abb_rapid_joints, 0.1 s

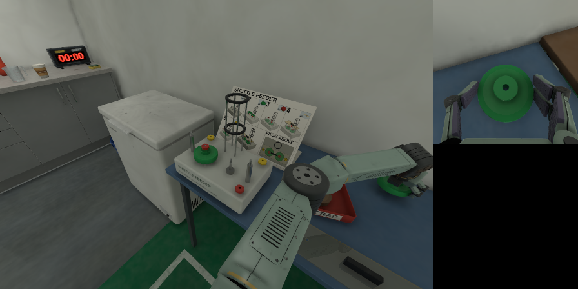R joints 50 90 88 48 107 54 -26, 448 -815 8, 14 -63 -77, -98 -22 0, 99. Torso joints 621. Base. Camera 239 -28 515, 76 -25 -59, -31 -95 0
MoveAbsJ [50.3,90.0,88.4,47.8,107.3,54.1,-25.8], vmax, fine, tool0;
g_MoveTo 98.5;
Set_torso [620.7];
Set_base [0.0,0.0,0.0];

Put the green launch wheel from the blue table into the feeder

MoveAbsJ [47.2,90.6,88.6,52.5,107.7,54.9,-27.7], vmax, fine, tool0;
g_MoveTo 85.1;
Set_base [-0.1,0.0,0.0];
